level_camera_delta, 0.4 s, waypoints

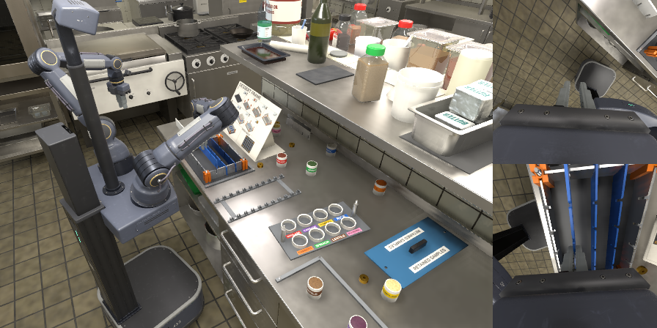R -214 899 1383, 0 100 0, 87 0 50, 3. L -635 759 1558, 0 100 0, 88 -1 -47, 18. Base. Camera 1009, 0 59 81, 100 0 0

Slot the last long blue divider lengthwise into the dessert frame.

R499506500500500500497 L500500500 B500500500
